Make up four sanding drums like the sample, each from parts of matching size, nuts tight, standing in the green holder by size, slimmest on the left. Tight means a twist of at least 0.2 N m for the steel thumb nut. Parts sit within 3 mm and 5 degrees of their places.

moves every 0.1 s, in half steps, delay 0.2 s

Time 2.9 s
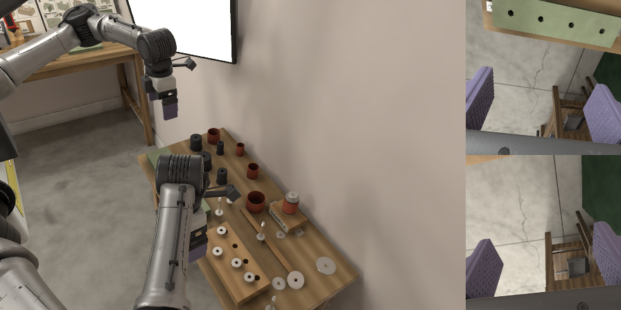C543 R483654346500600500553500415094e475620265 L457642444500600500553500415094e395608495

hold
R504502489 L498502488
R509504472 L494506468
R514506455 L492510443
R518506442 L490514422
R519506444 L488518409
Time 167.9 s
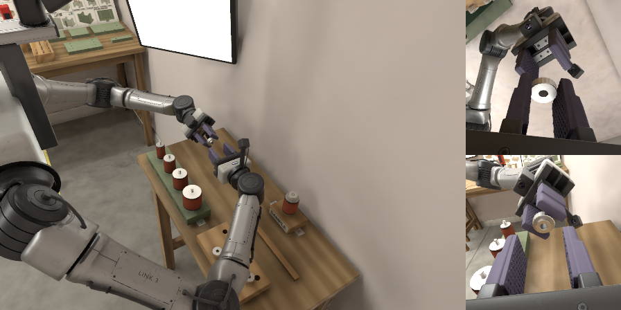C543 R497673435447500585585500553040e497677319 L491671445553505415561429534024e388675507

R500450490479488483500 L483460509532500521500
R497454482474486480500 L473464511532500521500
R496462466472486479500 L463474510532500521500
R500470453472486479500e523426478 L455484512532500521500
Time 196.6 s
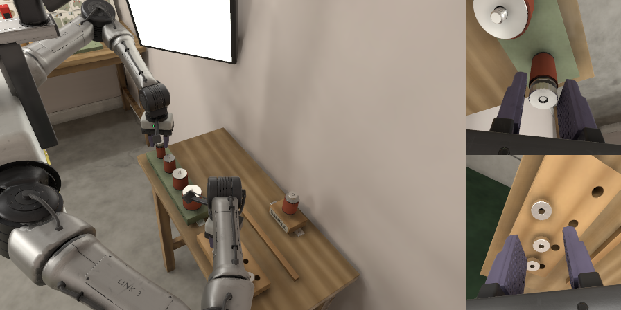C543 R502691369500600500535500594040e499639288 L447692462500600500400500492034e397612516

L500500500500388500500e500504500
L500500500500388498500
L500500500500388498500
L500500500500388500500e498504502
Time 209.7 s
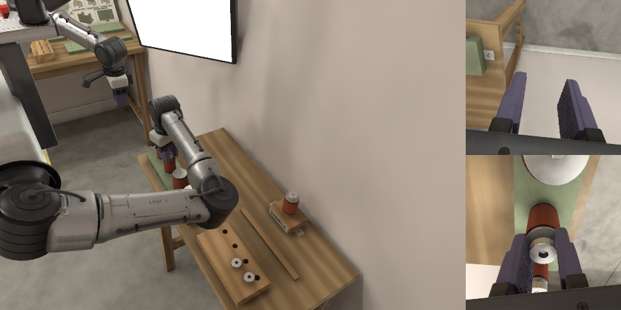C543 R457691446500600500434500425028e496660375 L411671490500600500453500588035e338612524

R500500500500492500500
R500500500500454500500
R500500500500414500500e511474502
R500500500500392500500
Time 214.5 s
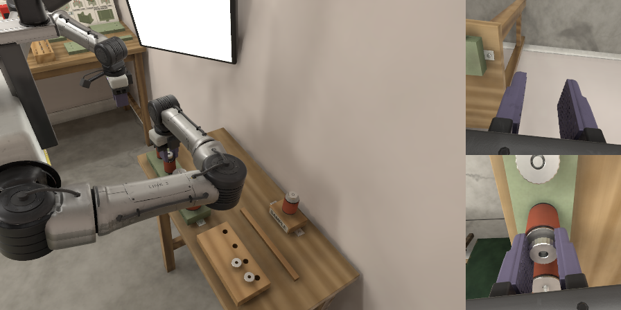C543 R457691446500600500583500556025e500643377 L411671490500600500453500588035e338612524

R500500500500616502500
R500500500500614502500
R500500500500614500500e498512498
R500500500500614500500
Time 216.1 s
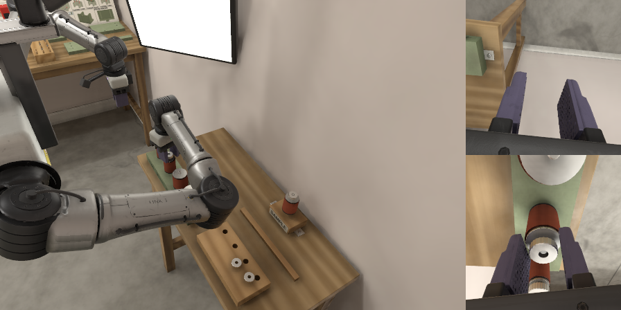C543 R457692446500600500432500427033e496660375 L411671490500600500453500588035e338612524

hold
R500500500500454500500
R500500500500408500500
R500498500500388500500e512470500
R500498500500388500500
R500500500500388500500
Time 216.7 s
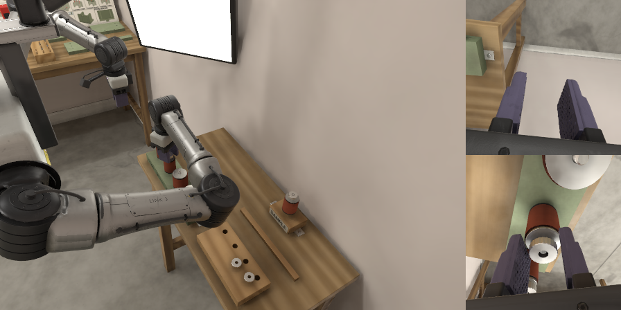C543 R457692446500600500459500409033e496658376 L411671490500600500453500588035e338612524

R500500500500386500500
R500500500500386500500e508472501
R500500500500386500500
R500500500500388500500
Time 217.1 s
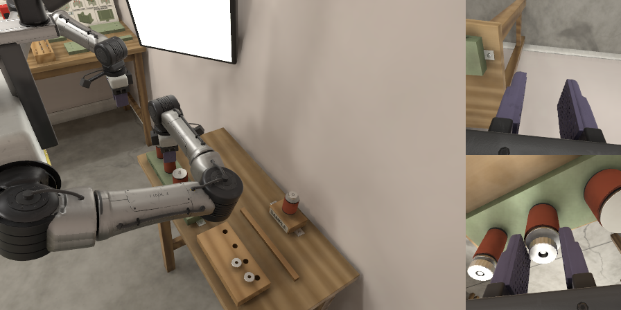C543 R457692446500600500539500408033e498653376 L411671490500600500453500588035e338612524

R500500500500388500500
R500500500500386500500
R500500500500386500500
R500500500500386500500e505474503
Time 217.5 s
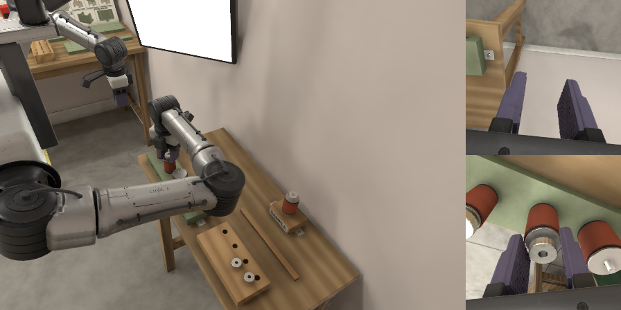C543 R457692446500600500594500467033e499648376 L411671490500600500453500588035e338612524

R500500500500388500500
R500498500500388500500
R500498500500388500500
R500500500500386500500
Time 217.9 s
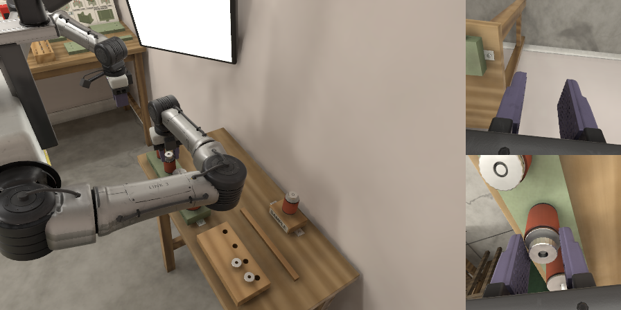C543 R457692446500600500588500547033e500643376 L411671490500600500453500588035e338612524

R500500500500388500500
R500500500500388500500
R500500500500386500500
R500500500500386500500e501480504
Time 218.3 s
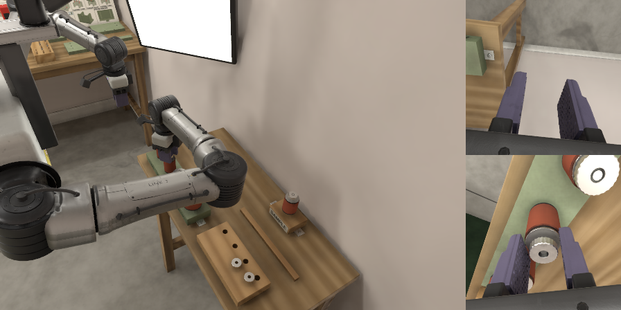C543 R457692446500600500525500597033e501641377 L411671490500600500453500588035e338612524

R500500500500386500500
R500500500500388500500
R500500500500388500500
R500500500502386500500
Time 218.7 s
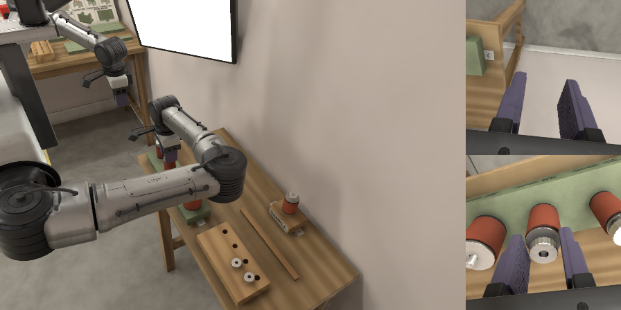C543 R457691446500600500445500584033e501638377 L411671490500600500453500588035e338612524

R500500500502386500500
R500500500500388500500
R500500500500394500483e500484502
R500500500500430500500
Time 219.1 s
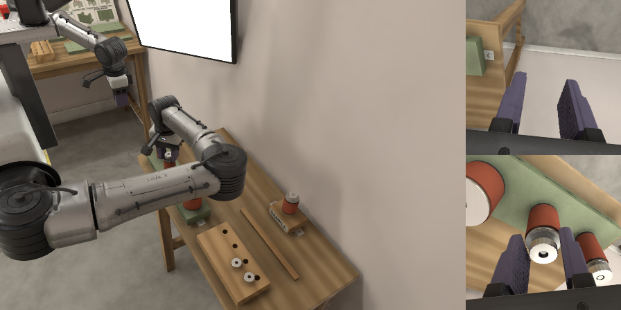C543 R457692446500600500401500516033e501636377 L411671490500600500453500588035e338612524

R500498500500468500500
R500500500500494500500
R500500500500512500500
R500500500500552500500
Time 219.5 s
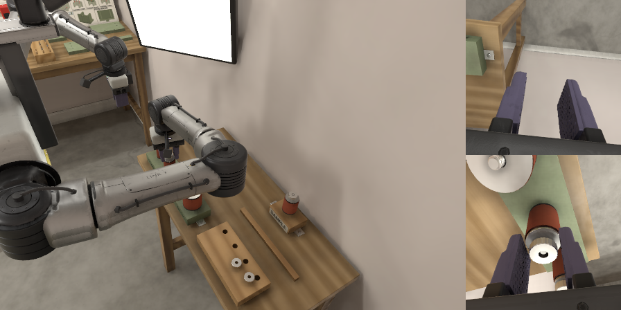C543 R457691446500600500407500464029e501634378 L412671490500600500453500588035e338612524

R500500500500590500500
R500500500500610500500
R500500500500614500500
R500500500500612500500e500504500
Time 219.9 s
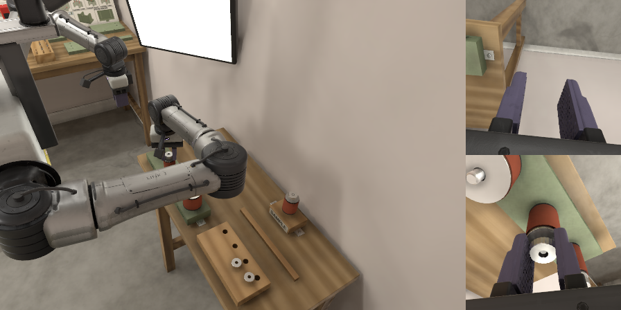C543 R457691446500600500400500508024e501636377 L411671490500600500453500588035e338612524

R500500500500614500500
R500500500500614500500
R500500500500614500500
R500500500500612500500
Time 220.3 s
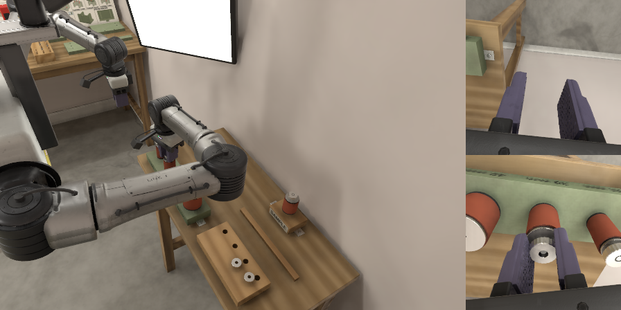C543 R457691446500600500431500572024e501637377 L411671490500600500453500588035e338613524

R500500500500614500500
R500500500500614500500
R500500500500612500500e500508498
R500500500500614502500
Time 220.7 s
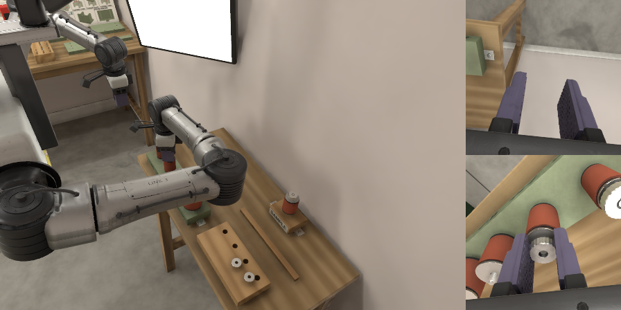C543 R457692446500600500507500600024e501640377 L411671490500600500453500588035e338613524

R500500500500614502500
R500500500500614500500
R500500500500612500500
R500500500500612500500e498514498
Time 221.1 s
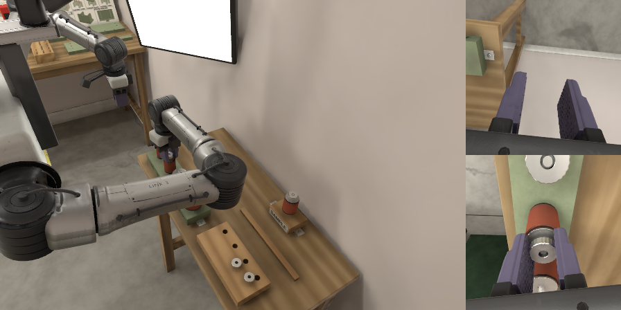C543 R457692446500600500578500563024e500643376 L411671490500600500453500588035e338613524

R500500500500612500500
R500500500500614500500
R500500500500614500500
R500500500500614500500e497518496
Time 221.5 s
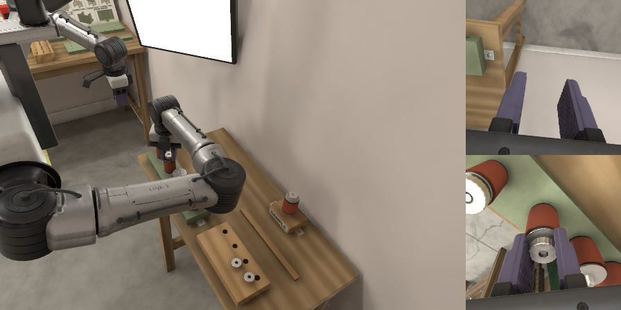C543 R457692446500600500597500475024e500648376 L411671490500600500453500588035e338612524

R500500500500612500500
R500500500500612500500
R500500500500614500500
R500500500500614500500e493522497
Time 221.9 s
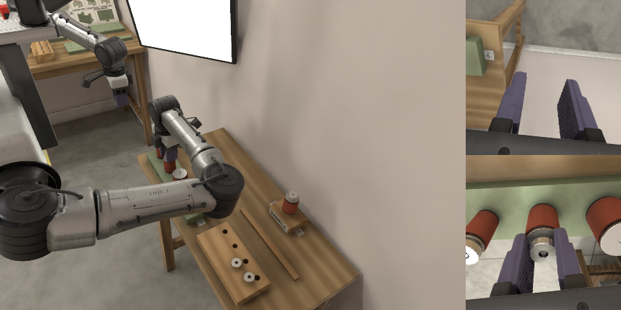C543 R457692446500600500556500417024e499651376 L411671490500600500453500588035e338612524

R500500500500612500510
R500500500500612500509
R500500500500606500500
R500502498500568500500e496512499
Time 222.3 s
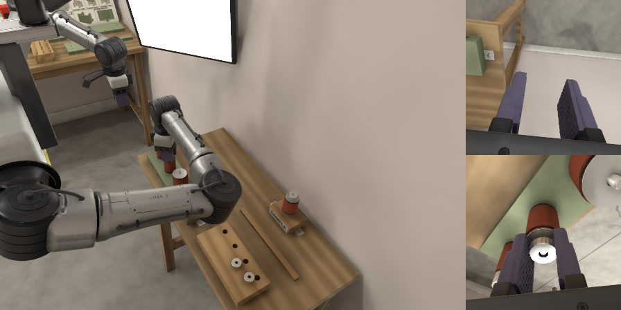C543 R457692446500600500477500403024e497656376 L411671490500600500453500588035e338612524

R500502500500526500500
R502500500
hold
hold
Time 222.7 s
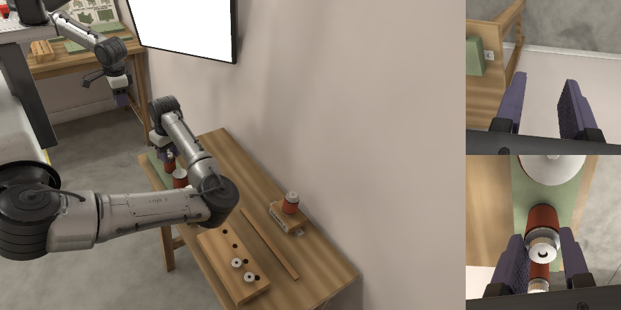C543 R457692446500600500432500427033e496659375 L411671490500600500453500588035e338612524

hold
R500500500500454500500
R500500500500408500500
R500500500500388500500
R500500500500388500500
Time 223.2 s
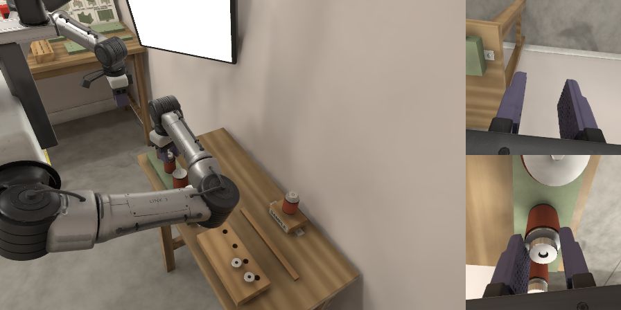C543 R457692446500600500441500419033e496659375 L411671490500600500453500588035e338612524

R500500500500386500500e510472500
R500498500500386500500
R500498500500386500500
R500500500500388502500
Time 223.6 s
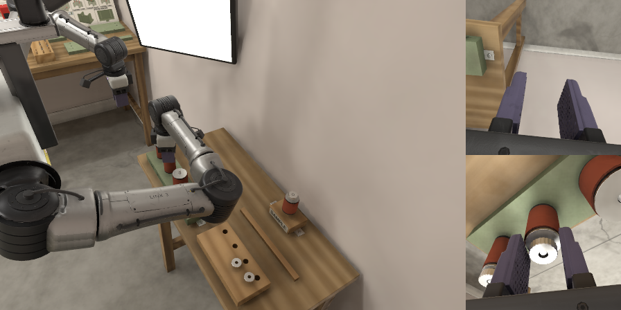C543 R457692446500600500530500405033e499652376 L411671490500600500453500588035e338612524

R500500500500388502500
R500500500500386500500e505474503
R500500500500386500500
R500500500500386500500
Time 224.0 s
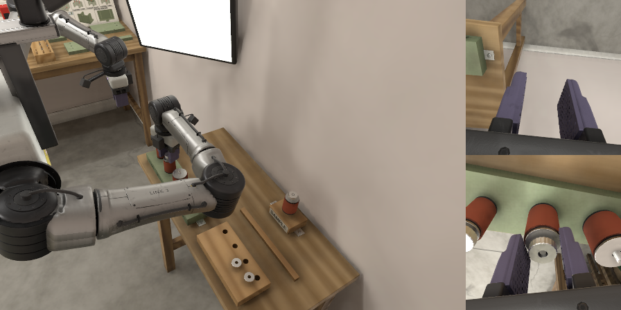C543 R457692446500600500585500448033e499649376 L411671490500600500453500588035e338612524

R500500500500388500500
R500498500500388500500
R500500500500386500500
R500500500500386500500e503478504
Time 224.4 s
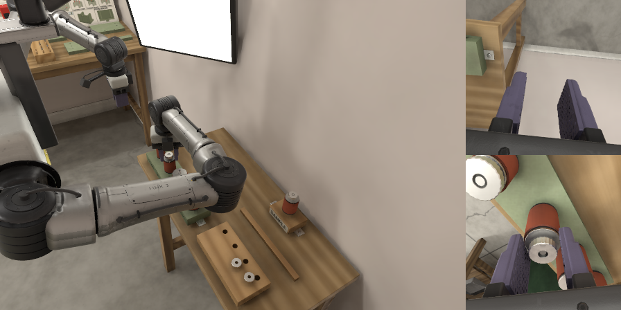C543 R457692446500600500596500528033e500645376 L411671490500600500453500588035e338612524

R500500500502386500500
R500500500502388500500
R500500500500388500500
R500500500500386500500
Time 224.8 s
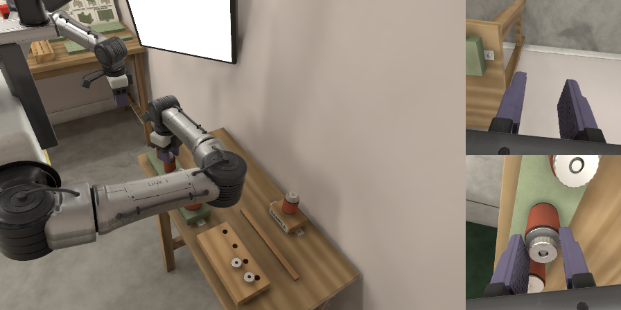C543 R457692446500600500535500594033e501641377 L412671490500600500453500588035e338612524

R500500500500388500500
R500500500500388500500
R500500500500386500500e501480504
R500500500500386500500
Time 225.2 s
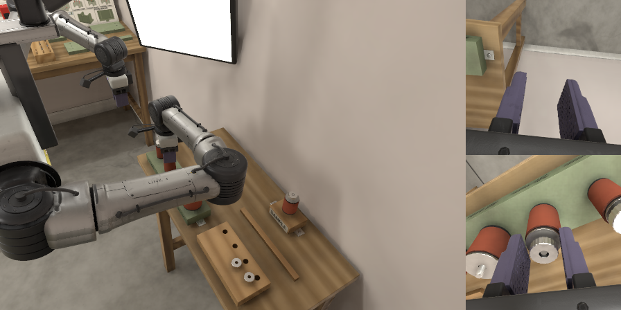C543 R457692446500600500464500593033e501639377 L411671490500600500453500588035e338612524

R500498500500386500500
R500498500500386500500
R500500500500388500500
R500500500500394500483
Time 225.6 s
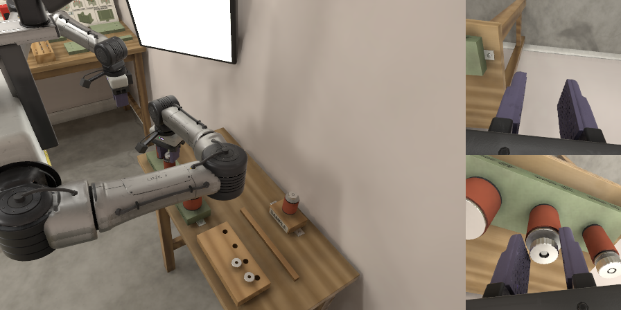C543 R457692446500600500407500536033e501636378 L412671490500600500453500588035e338613524

R500500500500430500500
R500500500500468500500
R500500500500494500500
R500500500500512500500e500496500
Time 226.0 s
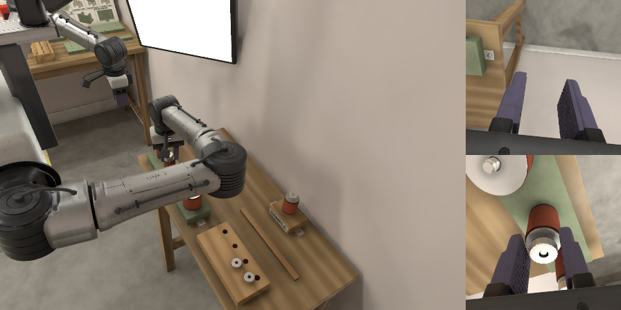C543 R457692446500600500406500467033e501635378 L411671490500600500453500588035e338613524

R500500500500552500500
R500500500500590500500
R500500500500610500500
R500500500500614500490e500504500
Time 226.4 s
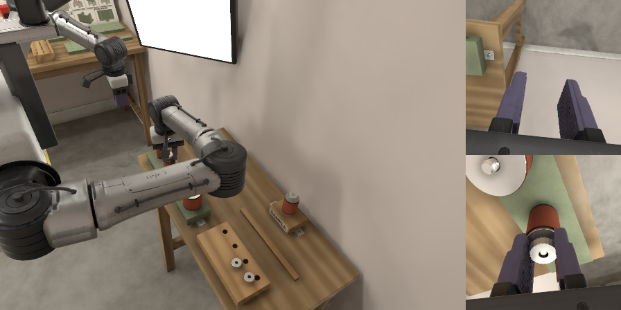C543 R457692446500600500402500479024e501634378 L412671490500600500453500588035e338612524

R500500500500612500500
R500500500500614500500
R500500500500614500500
R500500500500614500500
